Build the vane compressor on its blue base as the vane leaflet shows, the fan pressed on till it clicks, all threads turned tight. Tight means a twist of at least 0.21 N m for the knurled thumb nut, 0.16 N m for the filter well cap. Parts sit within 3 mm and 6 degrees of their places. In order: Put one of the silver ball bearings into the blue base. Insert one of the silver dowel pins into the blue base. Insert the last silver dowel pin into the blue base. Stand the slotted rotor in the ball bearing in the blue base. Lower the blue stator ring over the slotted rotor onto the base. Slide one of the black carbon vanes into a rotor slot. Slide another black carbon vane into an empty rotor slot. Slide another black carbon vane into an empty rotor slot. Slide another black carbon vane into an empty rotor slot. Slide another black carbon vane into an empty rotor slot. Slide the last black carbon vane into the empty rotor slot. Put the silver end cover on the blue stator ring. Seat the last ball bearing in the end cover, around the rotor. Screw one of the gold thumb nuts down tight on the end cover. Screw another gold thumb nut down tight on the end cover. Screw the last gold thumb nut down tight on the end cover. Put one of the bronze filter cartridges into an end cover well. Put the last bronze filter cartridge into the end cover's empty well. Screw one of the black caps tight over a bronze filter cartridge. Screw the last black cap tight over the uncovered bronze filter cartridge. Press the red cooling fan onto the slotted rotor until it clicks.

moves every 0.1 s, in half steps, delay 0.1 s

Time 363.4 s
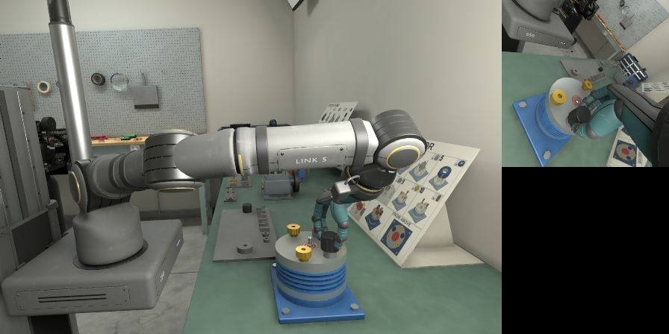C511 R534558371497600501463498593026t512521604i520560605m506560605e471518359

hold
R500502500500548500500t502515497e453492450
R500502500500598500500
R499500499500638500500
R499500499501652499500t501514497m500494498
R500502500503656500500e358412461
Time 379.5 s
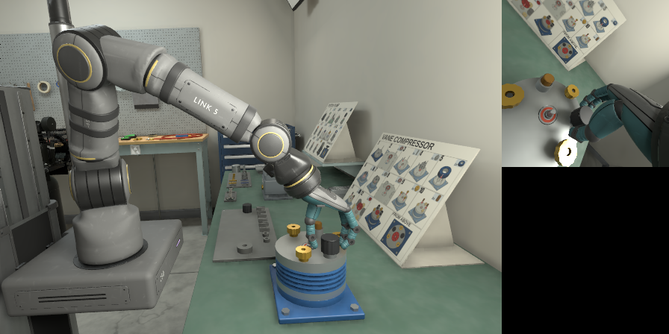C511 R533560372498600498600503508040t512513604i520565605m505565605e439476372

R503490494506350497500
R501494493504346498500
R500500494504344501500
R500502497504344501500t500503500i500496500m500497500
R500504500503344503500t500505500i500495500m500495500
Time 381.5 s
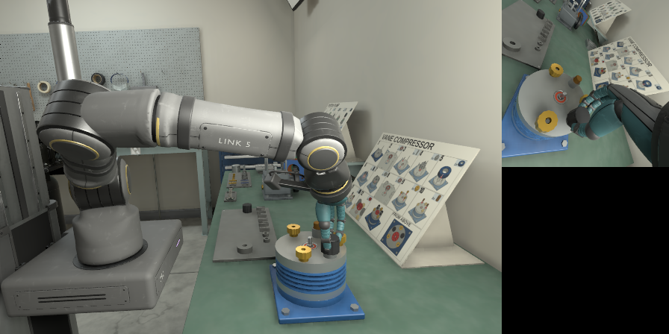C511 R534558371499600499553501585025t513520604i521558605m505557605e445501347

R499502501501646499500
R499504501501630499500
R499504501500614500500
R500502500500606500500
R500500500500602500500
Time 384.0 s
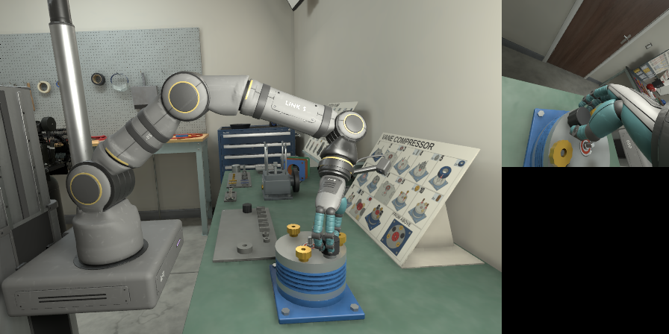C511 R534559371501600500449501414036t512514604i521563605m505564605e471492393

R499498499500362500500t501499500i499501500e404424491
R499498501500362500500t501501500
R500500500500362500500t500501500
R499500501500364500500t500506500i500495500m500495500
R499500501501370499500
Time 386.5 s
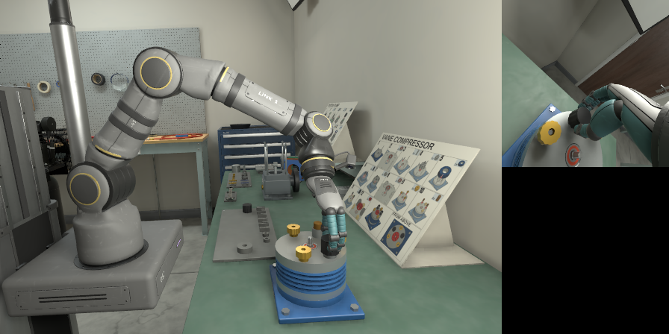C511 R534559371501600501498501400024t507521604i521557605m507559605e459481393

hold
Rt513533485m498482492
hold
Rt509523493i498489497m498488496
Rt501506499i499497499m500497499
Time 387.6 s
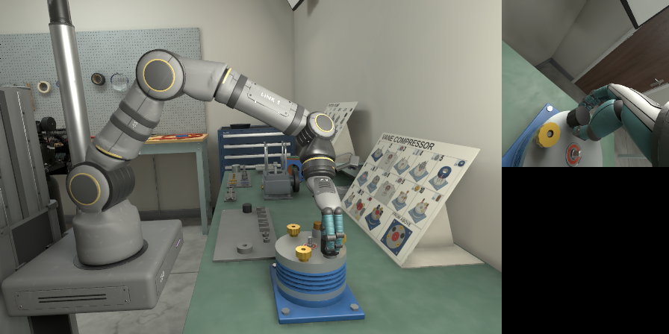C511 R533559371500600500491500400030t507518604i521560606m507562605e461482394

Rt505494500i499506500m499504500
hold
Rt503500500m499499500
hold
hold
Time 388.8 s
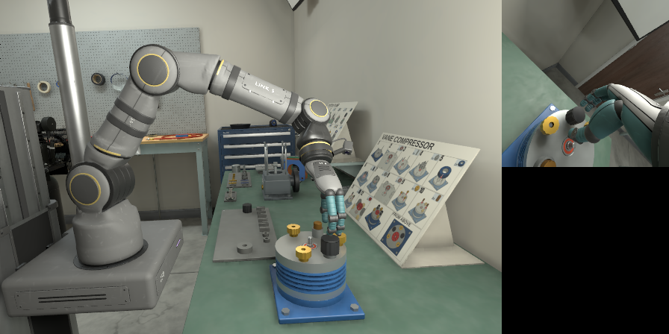C511 R535551378500600500507500400043t512511604i520567606m505567606e456479395

R523498632500406500500
R522500634500404500500
R522500634501404501500
R519500634501404501500
R513498634503402500500
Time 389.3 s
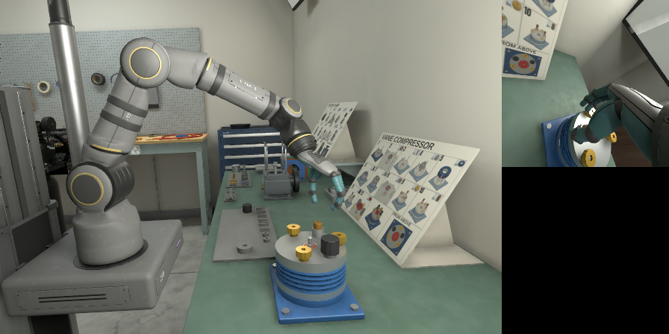C511 R539550405500600499568500426043t512511604i520567606m505567606e450475399

R506498633503400500500e494496494
R495498633501396499500e497498489
R486500633501394499500
R472500631503392500500
R464500628503390500500
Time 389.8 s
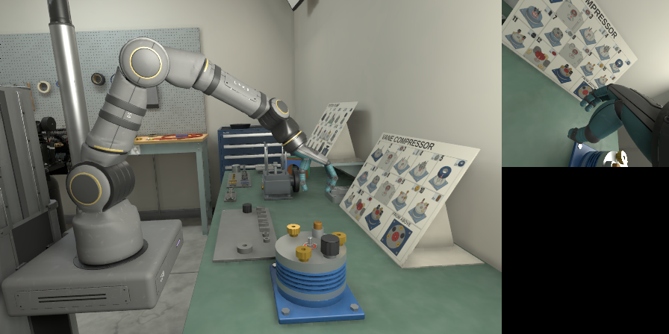C511 R540550430499600499598500482043t512511604i520567606m505567606e449475399

R451498621503390500500
R441498617503392500500
R429496612503394500500e551536444
R421496607503396500500
R413496600503398503500
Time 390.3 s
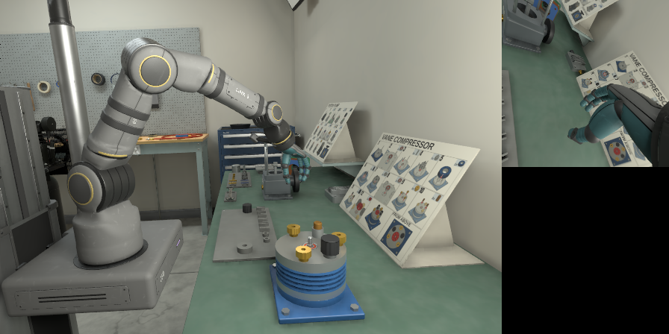C511 R529551459500600498578501563043t512511604i520567606m505567606e455478392

R406496596503398503500
R402498592503400503500
R402500592501400501500
R403510590501404501500
R407524586501408501500
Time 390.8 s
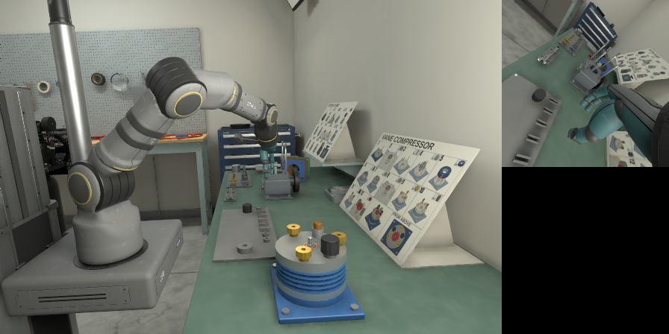C511 R510550480501600499516501599043t512511604i520567606m505567606e469490387

R423550570501424501500
R442572552501442501500
R464592532501464501500e536564534
R478600518501478501500e529558522
R490592507e522548512
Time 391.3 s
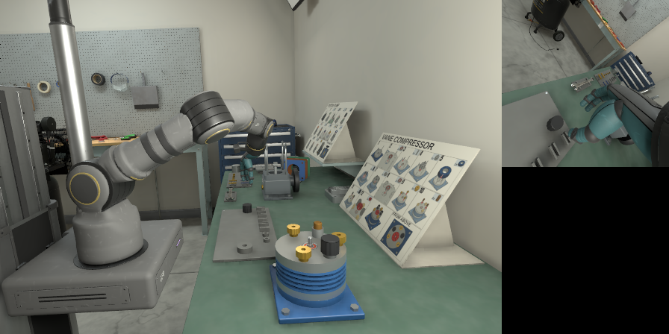C511 R495561494500600500465500594043t512511604i520567606m505567606e479504398

R496578502e514536508
R499550499e509522505
Re504512501
hold
hold
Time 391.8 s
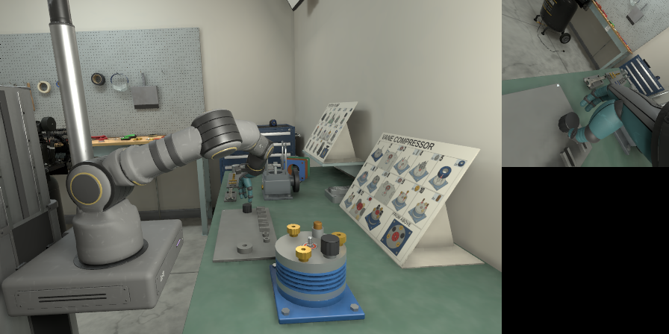C511 R494576495500600500460500592043t512511604i520567606m505567606e482511399

hold
hold
hold
R501498496
hold
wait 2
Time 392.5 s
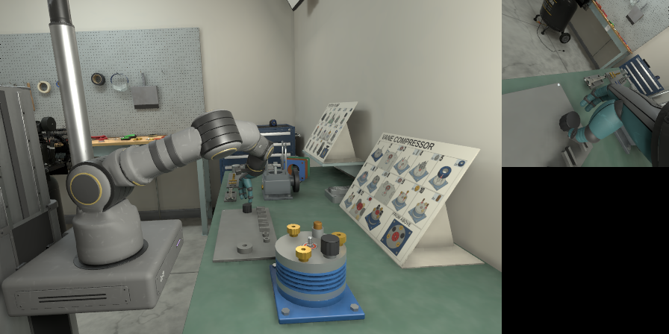C511 R494576495500600500461500592043t512511604i520567606m505567606e482511399

hold
R500514500
R500528500
R500540500497500500500
R500538500
R500526500
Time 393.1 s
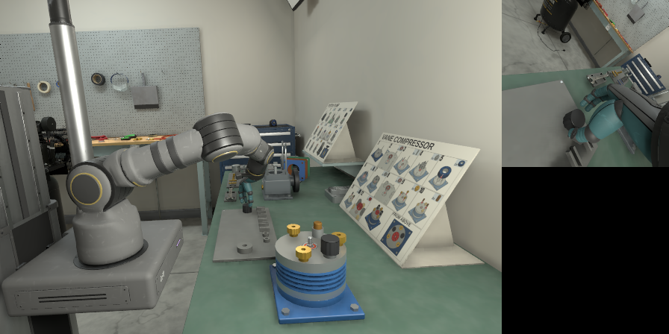C511 R494580495500600500461500592043t512511604i520567606m505567606e483513400

hold
hold
hold
Rt500505500i500495500m500495500
hold
Rt500505500i500495500m500495500
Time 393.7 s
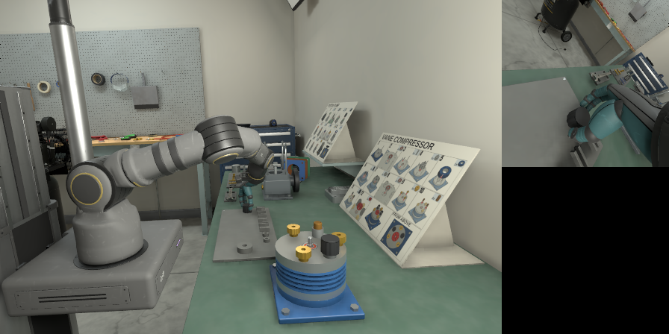C511 R494583495500600499461501592040t512513604i520565606m505565606e483514401

Rt500504500i500494500m500494500
Rt500504500i500494500m500494500
Rt500504500i500494500m500494500
Rt500499500i500493500m500494500
Rt500504499i499497499m500498499
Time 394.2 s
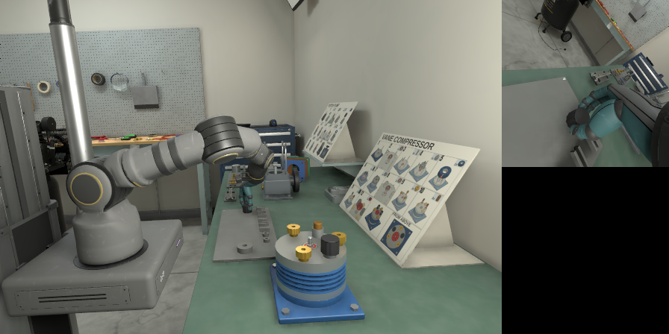C511 R494583495500600499461501592028t512517605i521558606m505558606e483514401

Rt501511498i499495498m500496498
Rt502519496i499495498m500495497
Rt502519496i499493498m500494497
Ri499491498m500492497
hold
hold
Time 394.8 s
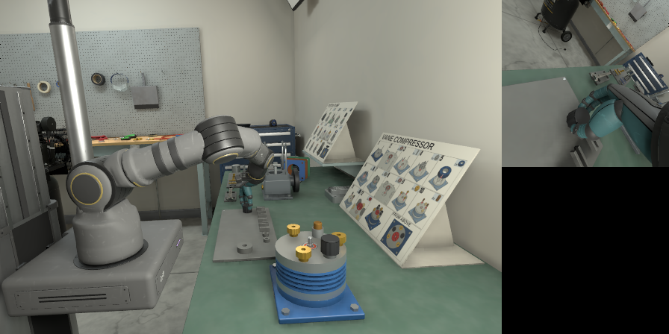C511 R494583495500600499461501592026t513518604i520557605m506557605e483514401

R500474497
R501446496
R507410484
R511388471
R520382447501498501500
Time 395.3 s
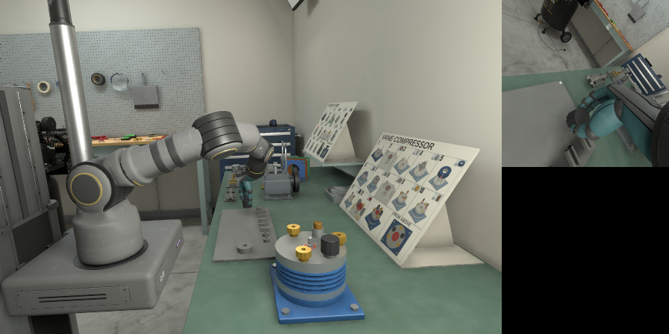C511 R494576494500600499461501592026t513518604i521557606m506557605e482511399

R526390426501496501500e480466437
R536410404e481478427
R542428389500494500500e481488421
R546448379e478494421
R548464371500494500500e477500423
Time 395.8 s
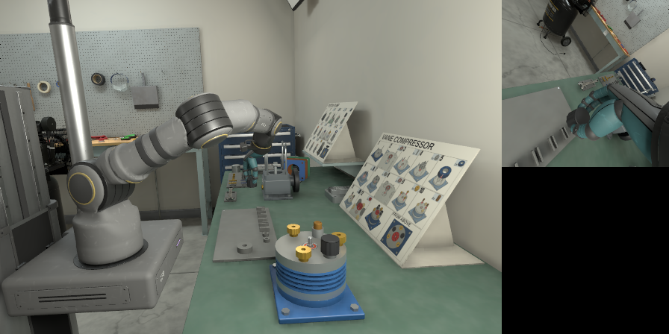C511 R500555479500600500459500591026t513518604i521557606m506557605e478504387

R549478367499494501500e477508426
R550486366499494501500
R550494366499494501500
R550498366497494500500
R550500366497494500500
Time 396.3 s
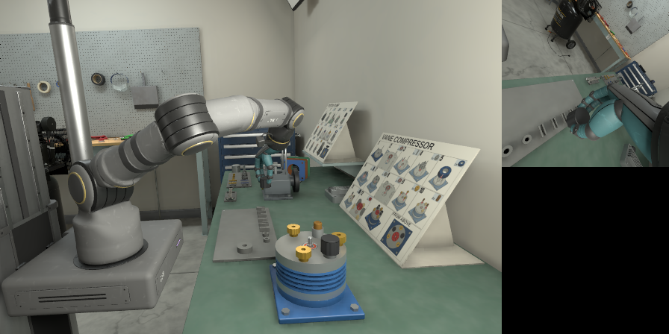C511 R510550453500600500455500589026t513518604i521557606m506557605e473505371

R553500366500494500500
R553500366500494500500
R553502366500494500500e494524472
R550502366497494500500e498526479
R550502366497494500500
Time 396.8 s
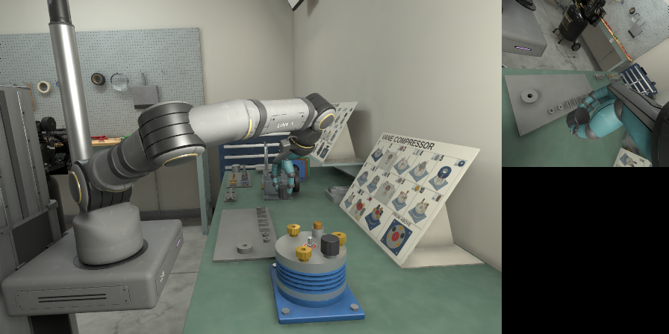C511 R520549425500600500452500587026t513518604i521556606m506557605e469508363

R550502366499494501500
R549502370499494501500
R541508390
R532512417497496500500
R519512451
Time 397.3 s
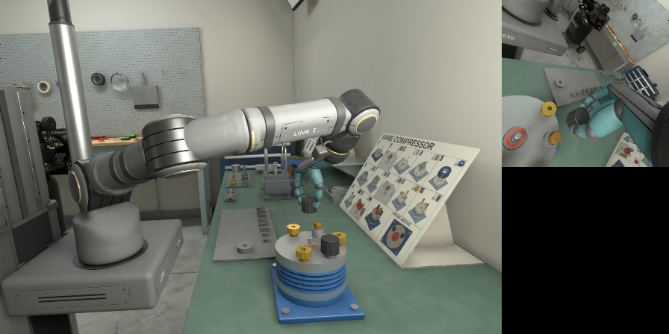C511 R531550398500600500448500586026t513518604i521556606m506557605e471513362

hold
hold
hold
hold
hold
hold
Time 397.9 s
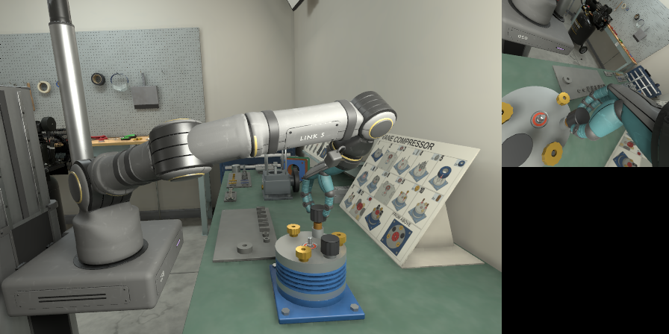C511 R533551392500600499447501585026t513518604i521556606m506557605e473514363

hold
R500500503
hold
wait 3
R500504500t503517495m499493498
R500508500
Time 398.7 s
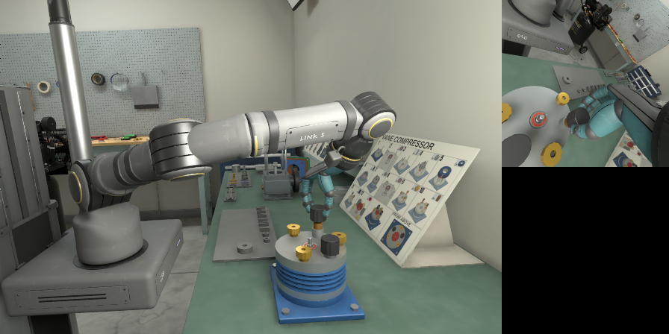C511 R533551393500600499447501585026t513518604i521556606m506557605e473514363

R500514500501500501500
R500514500
R500514500
R500514500500500503500
R500514500
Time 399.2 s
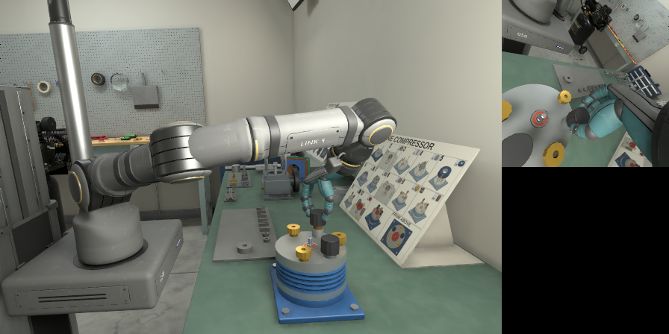C511 R533554393499600499447500585026t514519604i521557606m505557605e473515363

R500514500
R500512500
R499512499t501516496i498490497
hold
hold
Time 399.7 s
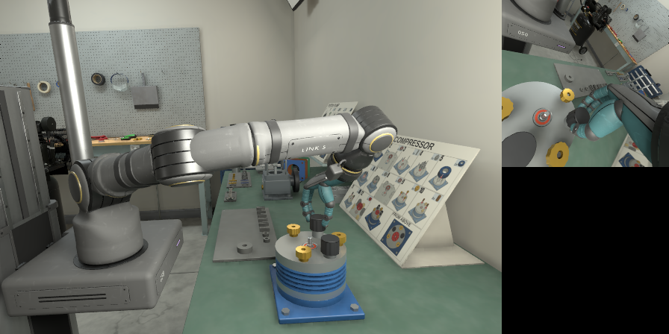C511 R533557393498600499447500585026t514519604i521557606m505557605e473516363

hold
R500500500500550500500e464492457
R500500500499598499500
R501500499500638500500t500515497i499492498m500494499
R500500500500650500500e374438421
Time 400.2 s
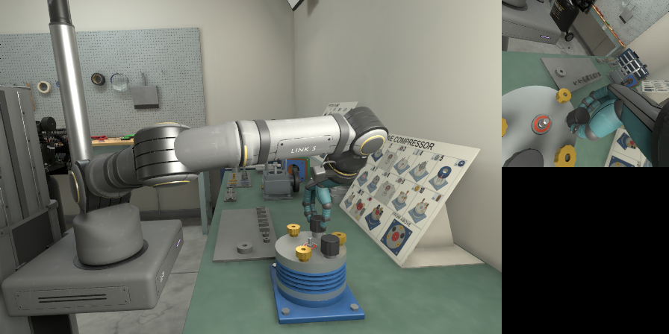C511 R533557393498600499466501594026t513518604i520557605m505557605e468515357

R500500500503654500500m500494498
R499500499501656499500
R499500499501652499500t503515497
R497502500501648499500
R497504500501636499500
